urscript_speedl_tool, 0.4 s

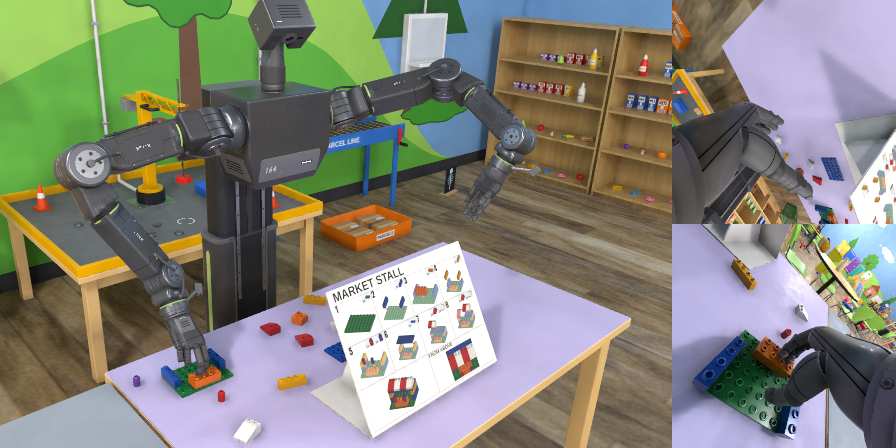R -287 826 1194, 0 100 -1, 64 0 -77, 43, tips 12 11 104, 20 67 105, 5 67 104, -8 33 55, -18 32 50. L 377 564 1523, -57 60 -56, -1 -69 -73, 81, tips 13 10 103, 18 -89 104, 3 -90 105, -11 -90 102, -24 -88 86. Base. Camera 865, 1 37 93, 100 -3 0

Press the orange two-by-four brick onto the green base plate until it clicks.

speedl(in_tool([0.001, -0.001, 0.012, 0.00, 0.00, 0.00]), a=5) # right
rq_move(115) # right
set_thumb([0.000, 0.000, 0.000]) # right
set_index([0.000, 0.003, 0.002]) # right
set_middle([0.001, 0.003, 0.002]) # right
set_ring([0.000, 0.000, 0.000]) # right
set_little([0.000, 0.000, 0.000]) # right
speedl(in_tool([0.000, -0.002, -0.002, 0.00, 0.00, 0.00]), a=5) # left
rq_move(0) # left
set_thumb([0.000, 0.000, 0.000]) # left
set_index([0.000, 0.000, 0.000]) # left
set_middle([0.000, 0.000, 0.000]) # left
set_ring([0.000, 0.000, 0.000]) # left
set_little([0.000, 0.000, 0.000]) # left
set_base([0.000, 0.000, 0.000])
